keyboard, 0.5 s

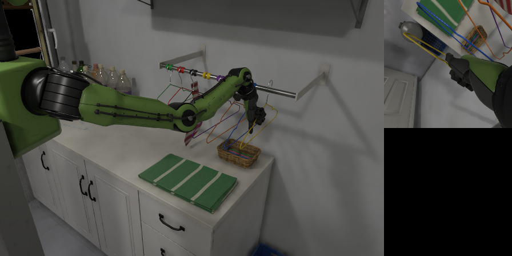R 306 487 981, 82 46 -35, -20 80 57, 0, tips 54 100 78, 23 46 56, 5 45 53, -12 42 47. Base. Camera 1733, 1 46 89, 100 -2 0

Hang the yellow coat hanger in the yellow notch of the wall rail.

> d14 r7 w20 i2 q2 j3
